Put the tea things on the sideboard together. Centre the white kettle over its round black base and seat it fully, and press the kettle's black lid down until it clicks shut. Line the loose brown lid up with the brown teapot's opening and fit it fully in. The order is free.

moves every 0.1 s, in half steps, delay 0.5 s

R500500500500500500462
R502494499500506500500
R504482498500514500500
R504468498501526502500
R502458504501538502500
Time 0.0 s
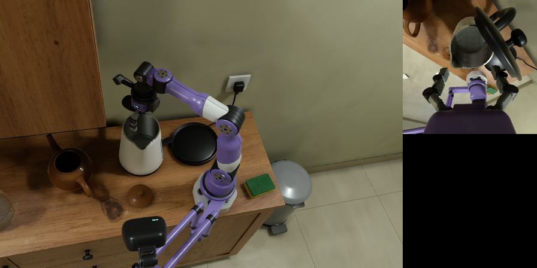C556 R485726406500600500552500585082

R498444514502546504500
R496432529501552506500
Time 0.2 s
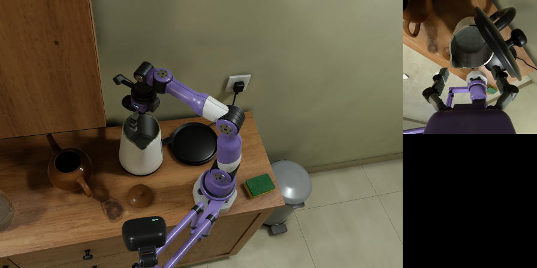C556 R485726406500600500553500585082

R493436550502556508500
R489454570503556507500
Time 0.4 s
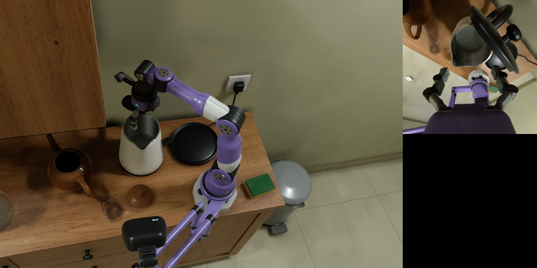C556 R486723406500600500559500581077

R485480576503552507500
R484506569503546507500
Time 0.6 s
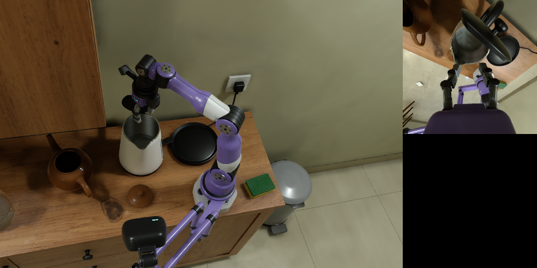C556 R486718406499600501571500571043

R486520551503536505500
R489526534503524505500
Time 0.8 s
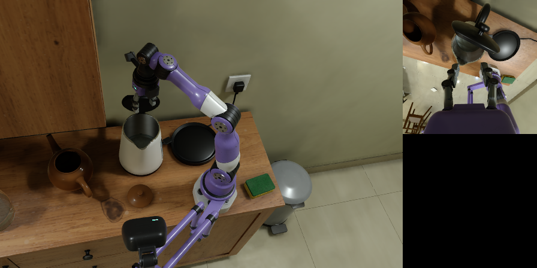C556 R485710410496600501583502555044

R494520520502514504500
hold
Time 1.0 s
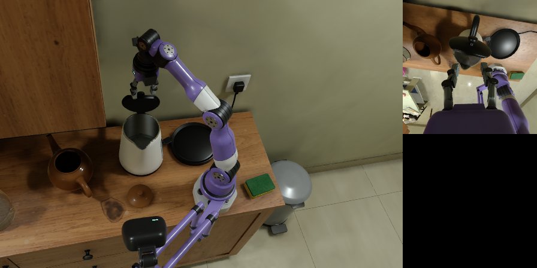C556 R484706418494600503593504536044

R498502501
hold
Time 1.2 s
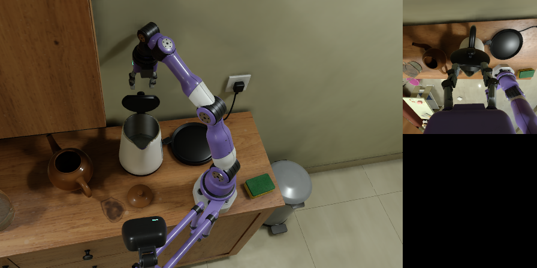C556 R482707425493600505598506521044

hold
R501514493499500498500
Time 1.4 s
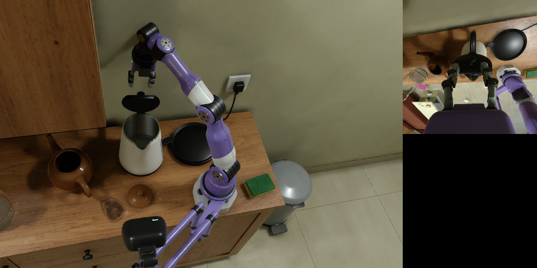C556 R481710428491599506599508513044

R502534481496500497500
R505542458496500495500
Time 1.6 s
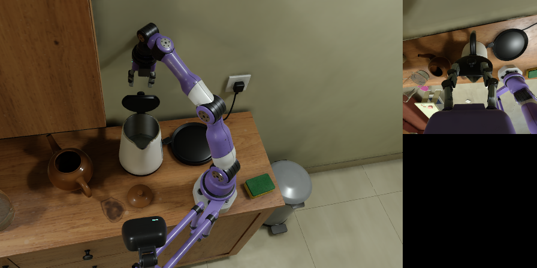C556 R481711428491599506599508512044

R509536434495500494500
R509536425494500492500
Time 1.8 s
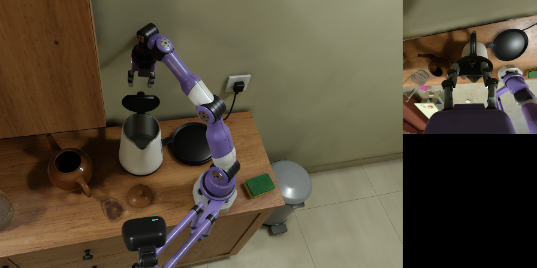C556 R481711428491599507599508512044

R508546428494500492500
R507556439495500494500
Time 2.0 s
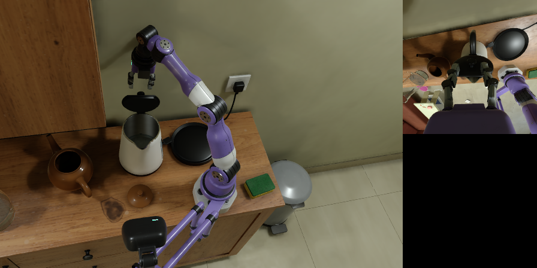C556 R481713427492600506599507512044

R505564454496500495500
R503558470
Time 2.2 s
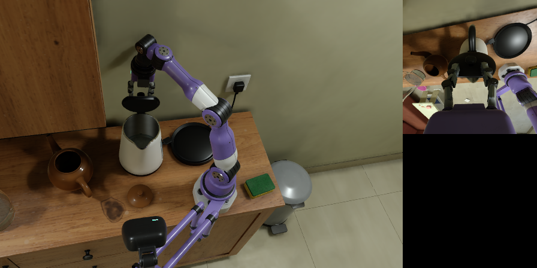C556 R482718422494600504599505512044

R501542484
R500530496
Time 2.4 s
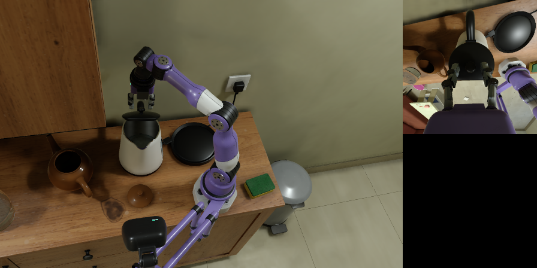C556 R483722413497600502599503512044

R500526500
R500522500
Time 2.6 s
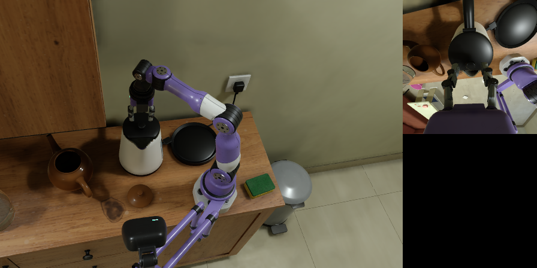C556 R483729407499600500599501512044

R500518500
hold
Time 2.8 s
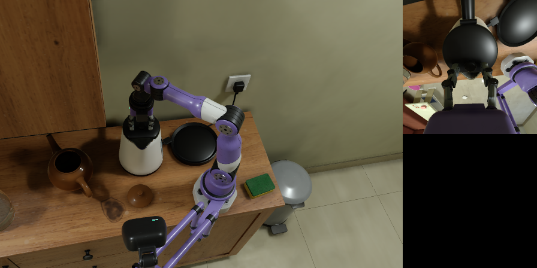C556 R484735404500600500599500512044

R500516500499500498496
hold
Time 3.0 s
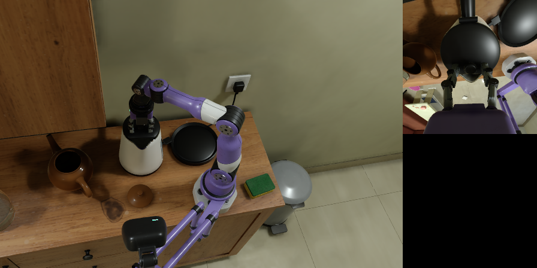C556 R484737404500600500599500512045

hold
hold
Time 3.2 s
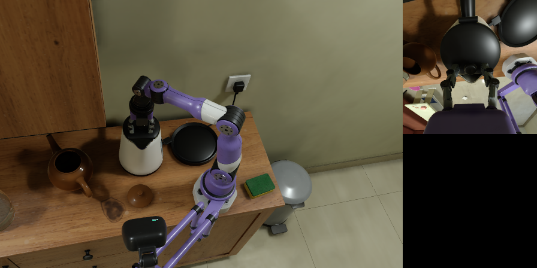C556 R484737404499600501599501512046

hold
hold
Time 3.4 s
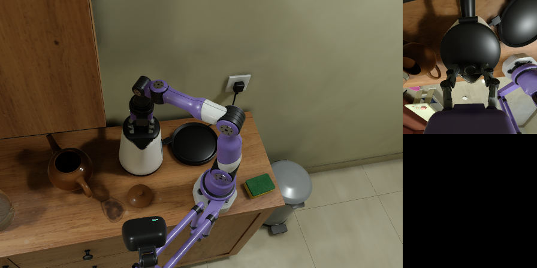C556 R484737404499600501599501512046

hold
R500510500497500499503
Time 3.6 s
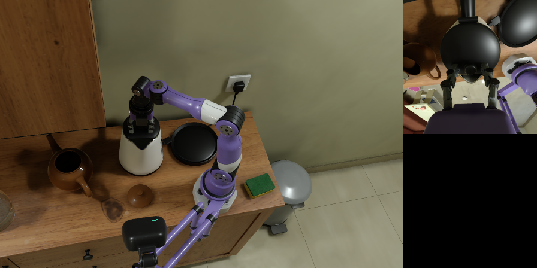C556 R483737404500600501599500512046

R499500503
R500482513497500499503
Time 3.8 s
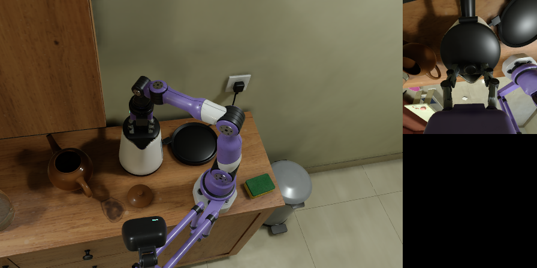C556 R483737404500600501599500512045

R497466530
R494472558500502500500
R490488582
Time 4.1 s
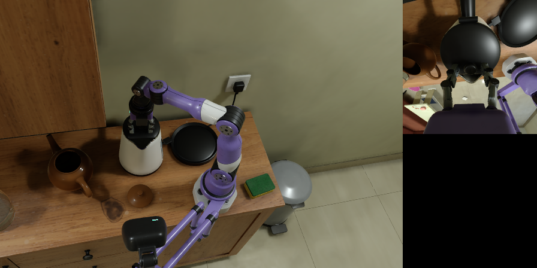C556 R483737404500600501599500512045

R489502585
R491514575
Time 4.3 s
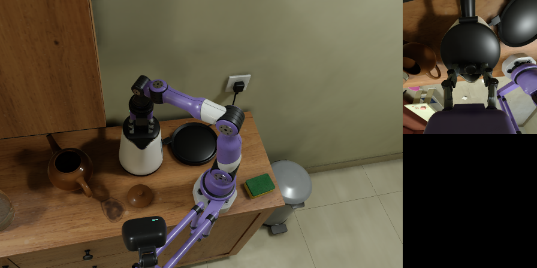C556 R483737404500600500599500512043

R493526552
R497532526
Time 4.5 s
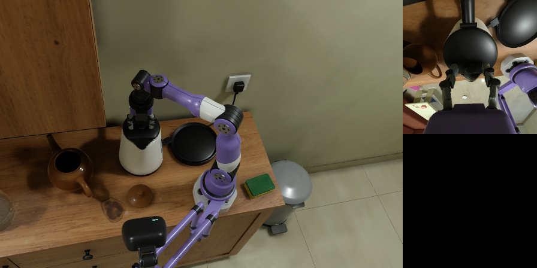C556 R483733407500600499599500512049

R498522510
hold
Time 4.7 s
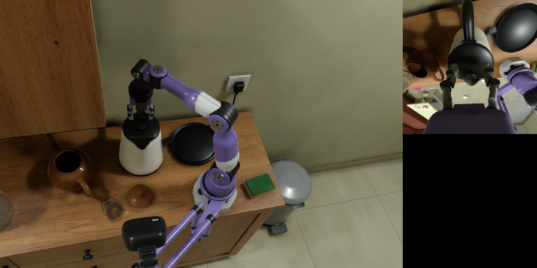C556 R482732416500600499599500512048

hold
hold
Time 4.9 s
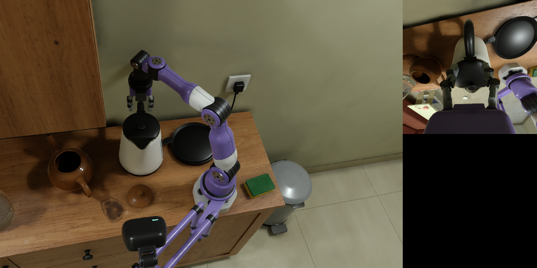C556 R481734424501600499599500512048

R502518499
R501540497
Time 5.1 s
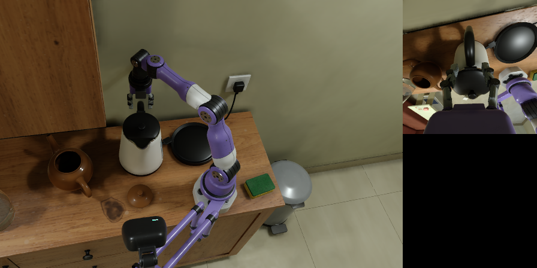C556 R481737427500600499599500512048

R499552498
R500554500
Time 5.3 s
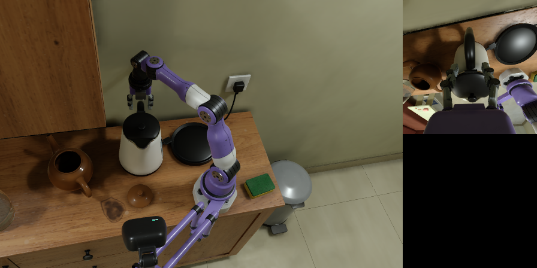C556 R481738428500600499599500512048

R502546499
R501534497
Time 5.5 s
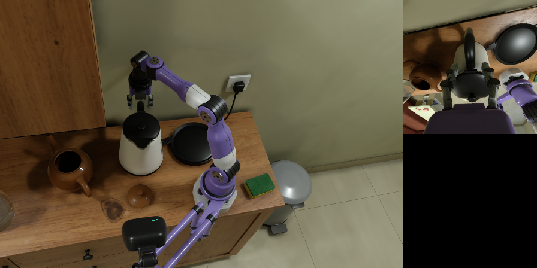C556 R481738428500600500599500511048

R500526496
R501520493
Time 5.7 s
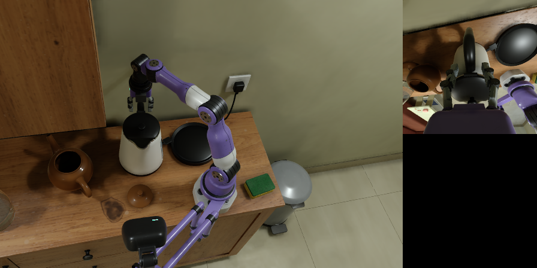C556 R481743427500600500599500511048

hold
hold
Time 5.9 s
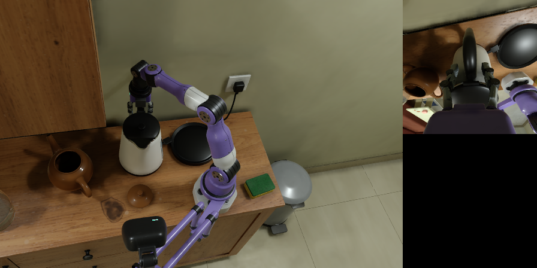C556 R481749427500600500599500512048

R500500500
R500500500500500500460
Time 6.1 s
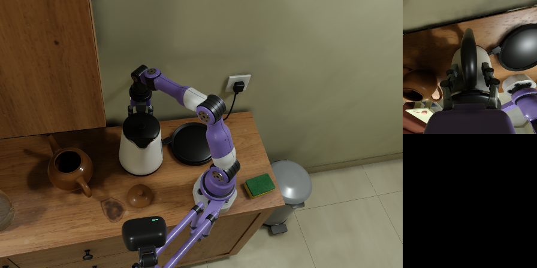C556 R481753427500600500599500511048

R500500500500500500460
R500500500500500500460
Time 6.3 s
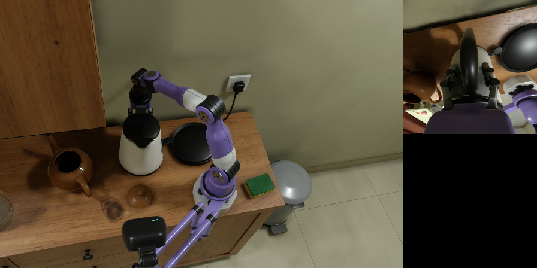C556 R481755426500600500599500511048

hold
R500500500500500500461
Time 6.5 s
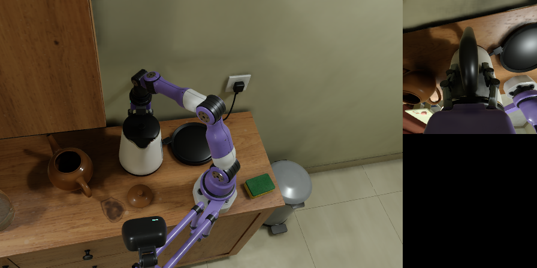C556 R481755426500600500599500511048

hold
hold
hold
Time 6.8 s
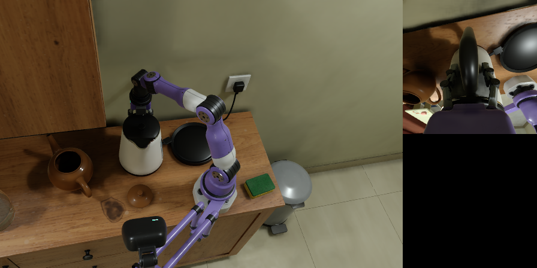C556 R481755426500600500599500511045

R501494497
R502478495
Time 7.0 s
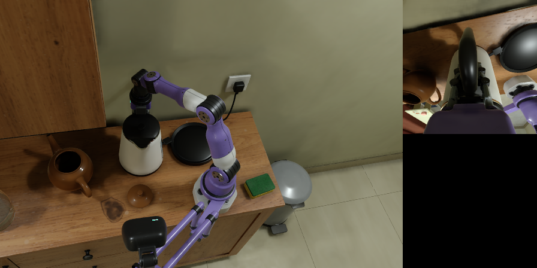C556 R481755426500600500599500511021

R513458500
R535442508496502500500
